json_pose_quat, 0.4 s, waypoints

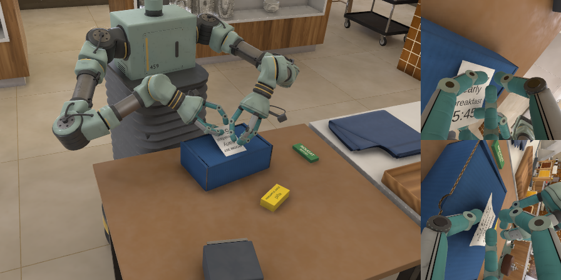R 485 3 134, 55 67 -50, 71 -5 70, 26, tips 0 -21 147, 18 11 146, -18 11 147. L 572 14 135, 16 -58 -80, 85 -33 41, 12, tips 0 14 146, 12 -7 147, -12 -7 146. Base. Camera 1369 -632 815, -69 47 -56, 54 84 4
{"right": {"position": [0.485, 0.003, 0.134], "rotation": [0.016, 0.525, 0.690, 0.499], "gripper": 0.026, "thumb": [0.000, -0.021, 0.147], "index": [0.018, 0.011, 0.146], "middle": [-0.018, 0.011, 0.147]}, "left": {"position": [0.572, 0.014, 0.135], "rotation": [0.306, 0.811, 0.491, -0.085], "gripper": 0.012, "thumb": [0.000, 0.014, 0.146], "index": [0.012, -0.007, 0.147], "middle": [-0.012, -0.007, 0.146]}, "base": [0.000, 0.000, 0.000]}

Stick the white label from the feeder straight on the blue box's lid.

{"right": {"position": [0.485, 0.003, 0.131], "thumb": [0.000, -0.020, 0.147]}, "left": {"position": [0.572, 0.012, 0.134], "rotation": [0.296, 0.801, 0.511, -0.095], "thumb": [0.000, 0.013, 0.146], "middle": [-0.013, -0.007, 0.146]}}
